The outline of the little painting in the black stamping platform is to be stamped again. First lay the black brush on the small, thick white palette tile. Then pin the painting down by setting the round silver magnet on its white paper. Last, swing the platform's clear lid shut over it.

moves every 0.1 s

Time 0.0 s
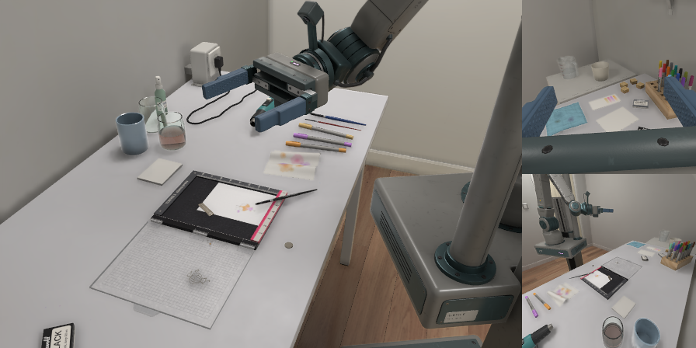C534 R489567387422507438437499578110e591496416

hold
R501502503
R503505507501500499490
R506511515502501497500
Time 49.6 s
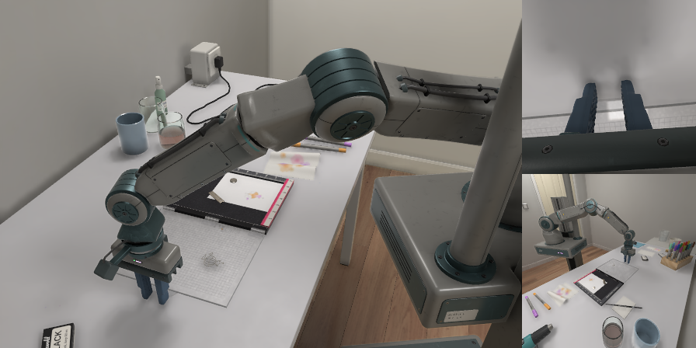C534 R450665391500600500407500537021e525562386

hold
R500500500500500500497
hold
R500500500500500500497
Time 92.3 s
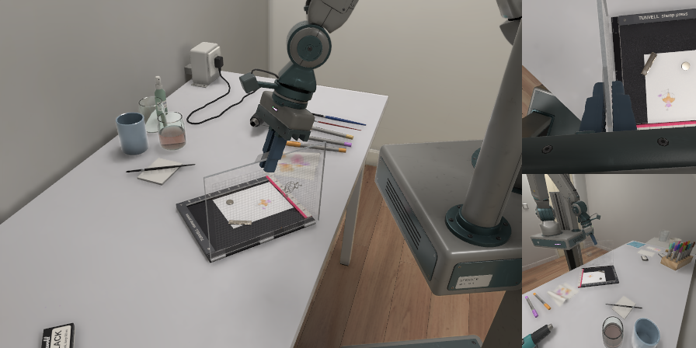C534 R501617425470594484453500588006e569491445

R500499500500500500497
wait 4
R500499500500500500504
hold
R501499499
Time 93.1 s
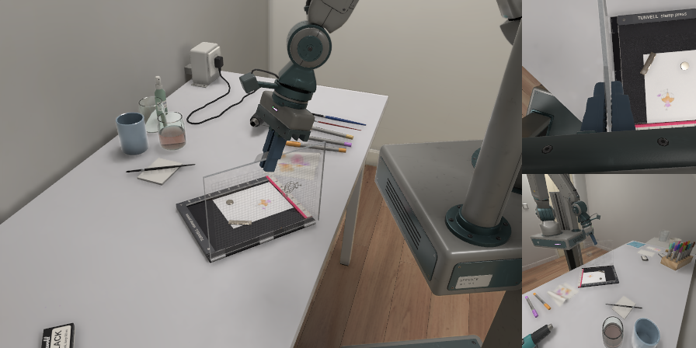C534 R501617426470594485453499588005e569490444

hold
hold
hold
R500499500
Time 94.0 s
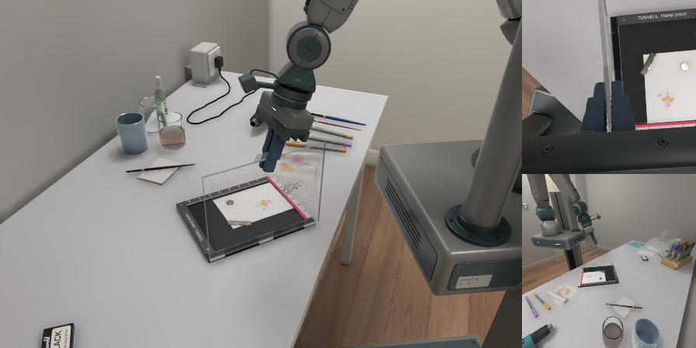C534 R500617425470594485454500589005e568490444

R491498499500507500500
R488498499500510500500
R486498499500512500500e491498476
R484497499501513501500e490498472
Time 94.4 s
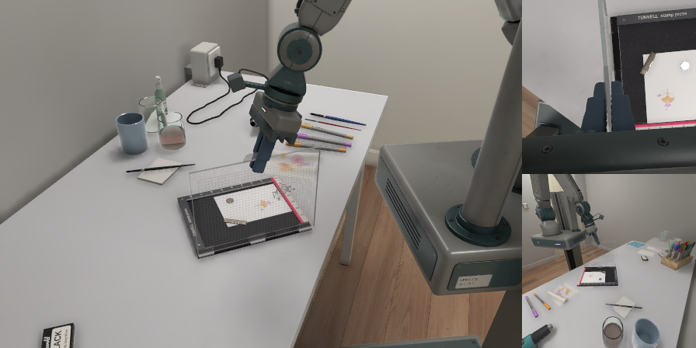C534 R495617425468594489467500595005e565490437

R483497499501513501500e490500473
R482498501500513500500e489502476
R483499501499513500500e489503478
R482498503500512501500e490504477
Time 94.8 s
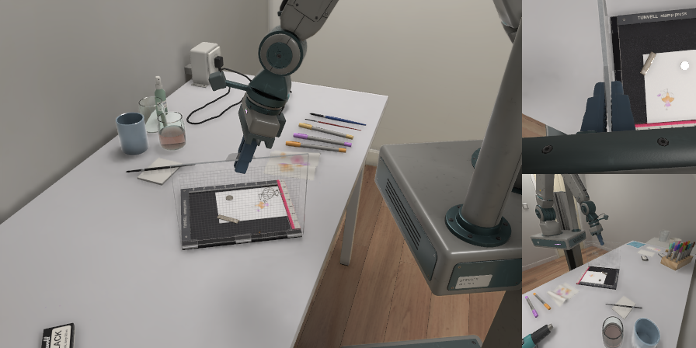C534 R487617425466594495487500599005e560491426

R482497503501512501500e490504475
R482498503500512501500e490505476
R482498503500512501500
R482498505500512501500
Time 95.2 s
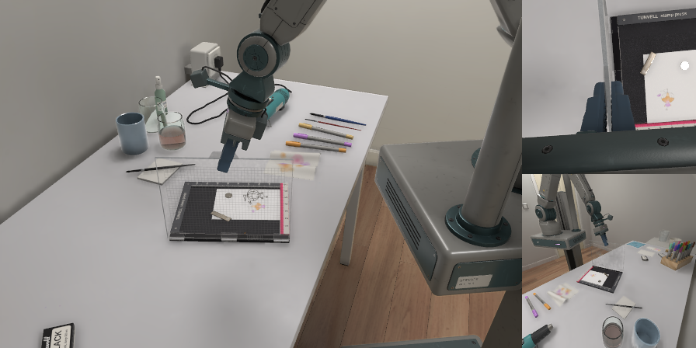C534 R479617426466594502505500600005e555494416

R483498505501511501500e490508479
R483498505500511501500e490509478
R483497505500511501500e490511477
R483498506501510501500e490512478
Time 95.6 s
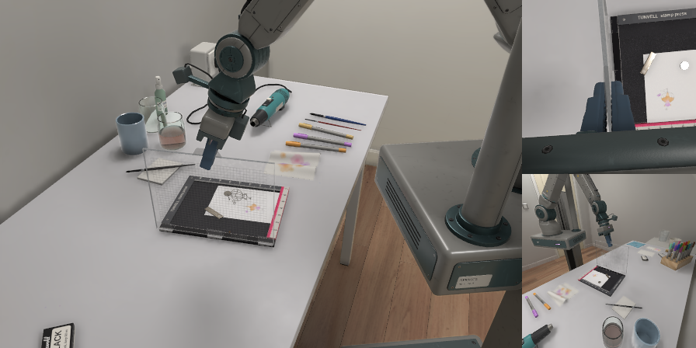C534 R472617428467594507522500597005e549499406

R484498506501509501500e490512479
R486498505501508501500e492511483
R489498504501507502500e494509487
R493498504501505502500e497506490
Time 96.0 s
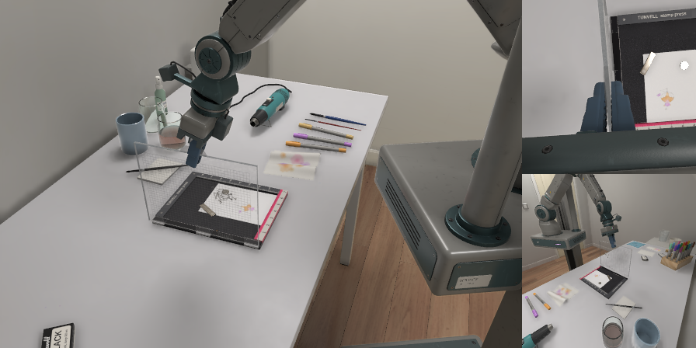C534 R466617431469594512534499594005e545504399

R496498502e498504493
R499498501500501501500
R500498500
hold
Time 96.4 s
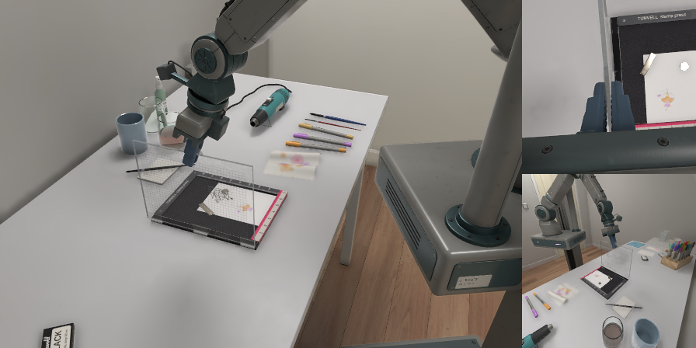C534 R465617431469594513537500593005e544505397

hold
R501499500
R501500500e500500498
R502501502498500501500e500499503
R503502506496500502500e501497511
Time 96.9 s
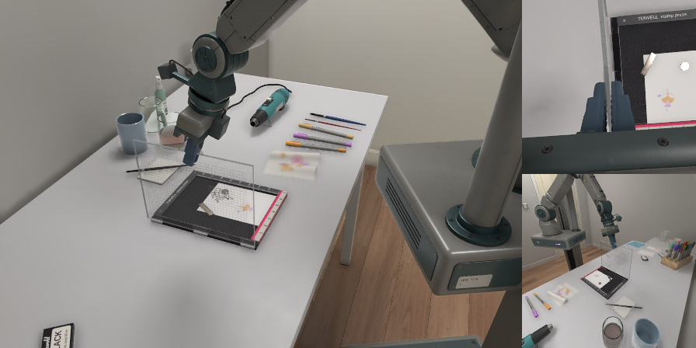C534 R465617432468594511537501593005e544505397

R505502511493500503500e502494523
R507503515490500504510e502491535
R509505519487500505500e504491549
R510505522485500506503e506493559
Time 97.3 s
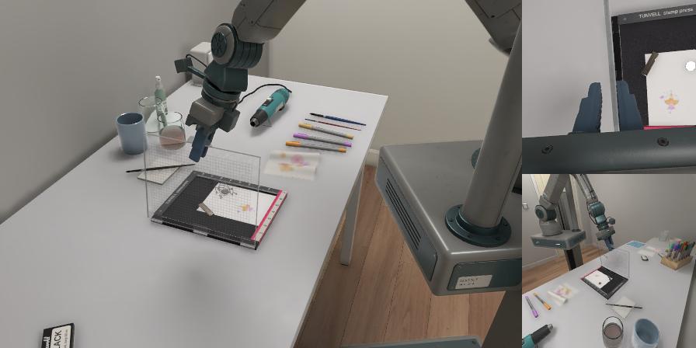C534 R468619439462592497536518592018e545502412

R511505525484500507500
R511507525483500507503
R510510525482500507500
R510511524482500507503
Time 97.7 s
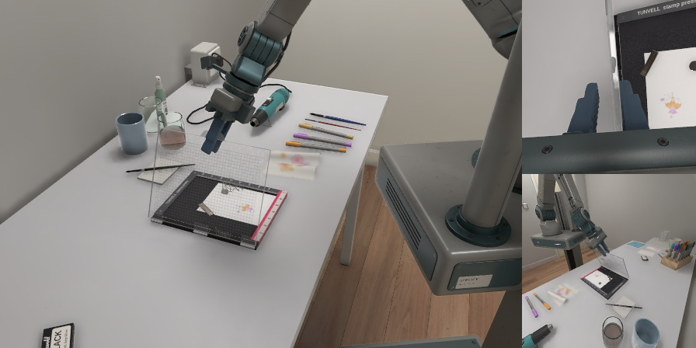C534 R472622450453584474533544584024e548503438

R510511526485500506500
R511512527487499504504
R512515526489499502500
R513518526490499501504
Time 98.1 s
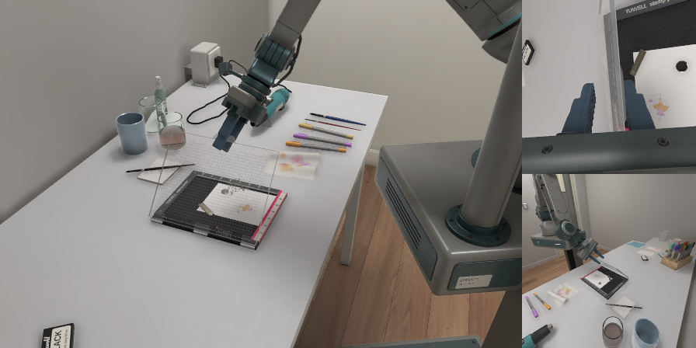C534 R477628461449576459530560574032e549511456

R513521525491499501500
R512524524493498501505
R511526521494498501500
R509528518495499500505
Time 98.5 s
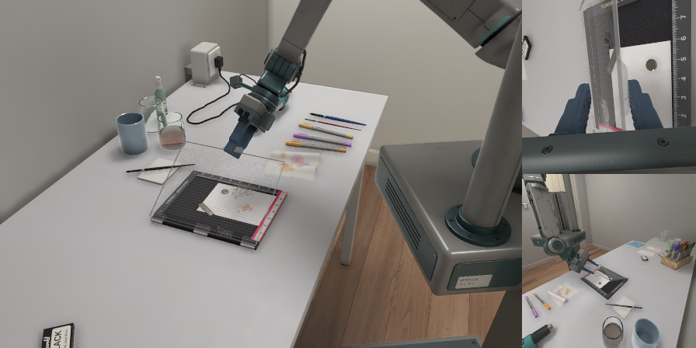C534 R481638471449570450527568568043e549523468

R508529515496499501500
R506529512497500501506
R505527509498500501500
R503523505498500501500e495523508
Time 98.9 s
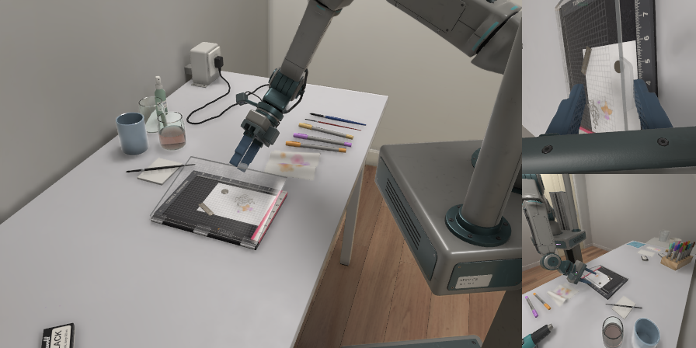C534 R484651476449567447526571565049e548535476

R502519503e495517504
R501514502e497512503
R501507501e500505502
Re501501501
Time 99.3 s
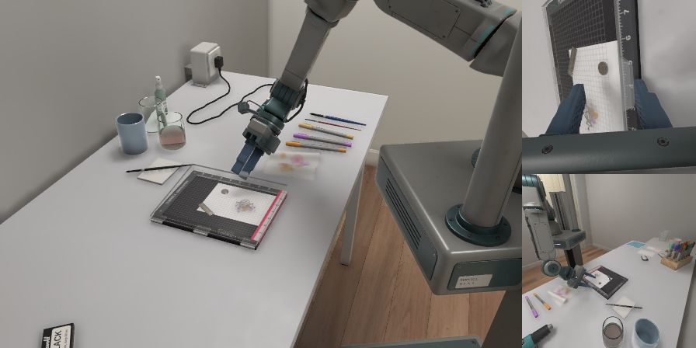C534 R484656477448567446526572565049e546541478

hold
R500499500
R500500500
R501501502
R501502504
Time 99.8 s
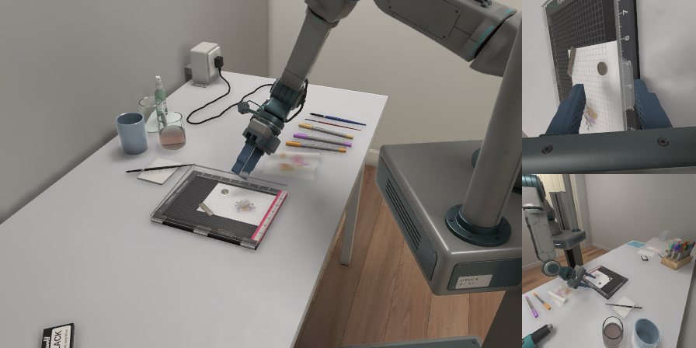C534 R484656478448567446526572565049e547541478

R502502505
R502502504
R502502502
R501502501
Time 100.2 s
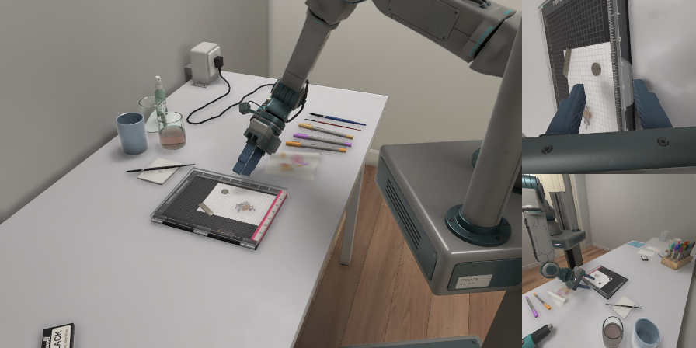C534 R485657479448567446526572565049e547543479

R500502500
R500502500
R500502500
R500502500
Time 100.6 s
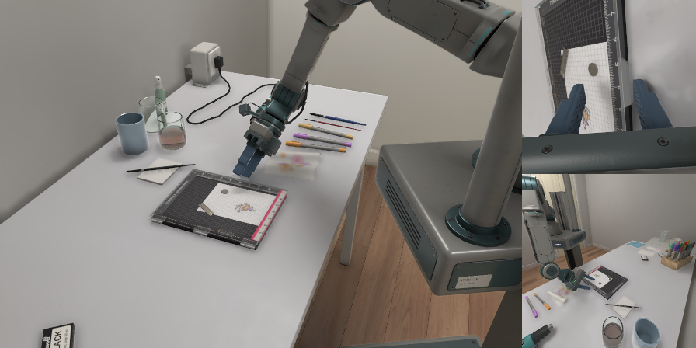C534 R485658479448567446526572565049e547544479

R501501501
hold
R501500502
hold
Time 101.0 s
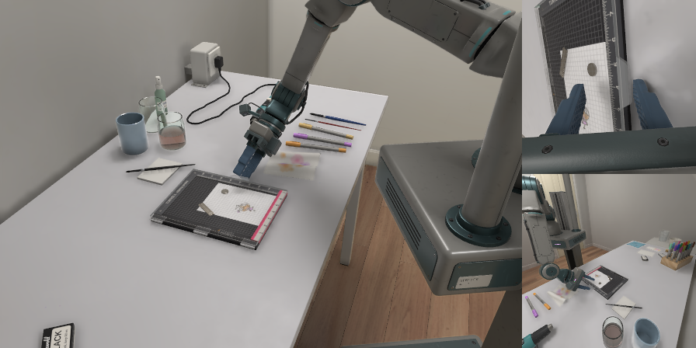C534 R485658479448567446526572565048e547544479

hold
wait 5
R502500503
R504497506
R507489509
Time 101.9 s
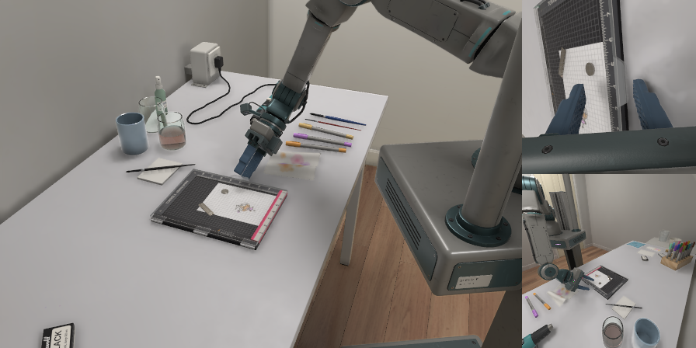C534 R486658481448567446526572564049e547544480

R510478510
R513468510
R515463508
R512469506
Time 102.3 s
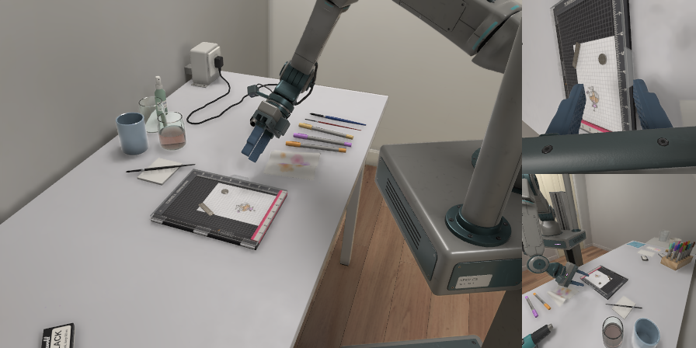C534 R491646485448567447526572565049e552534479

R508480503
R504491501
hold
hold
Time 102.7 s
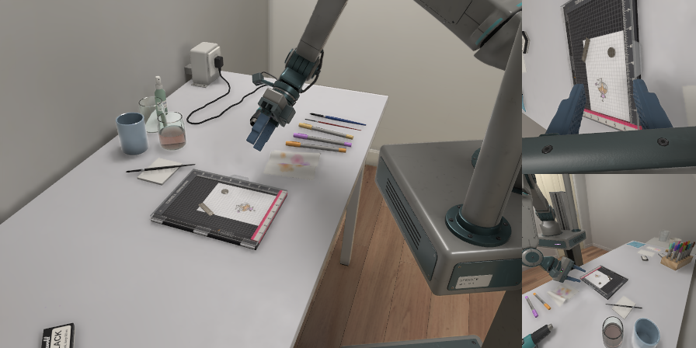C534 R493640486448567446526572565049e554529479

hold
hold
hold
hold
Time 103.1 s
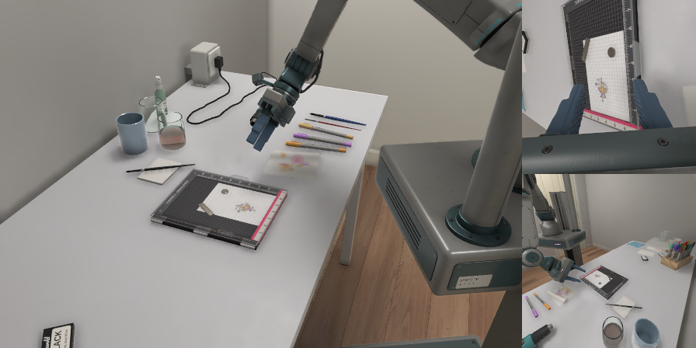C534 R493641486448567446526572565049e554529479

hold
hold
hold
hold
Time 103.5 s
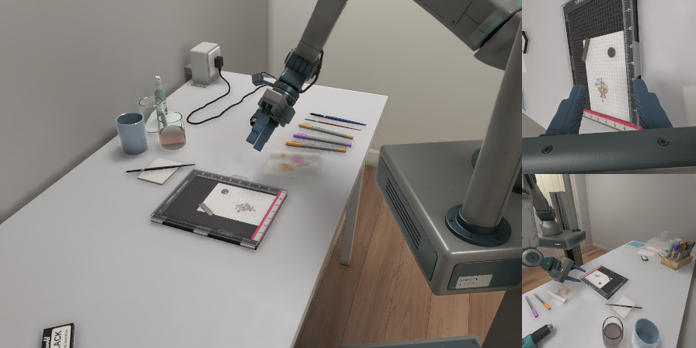C534 R493641486448567446526572565049e554529479

done
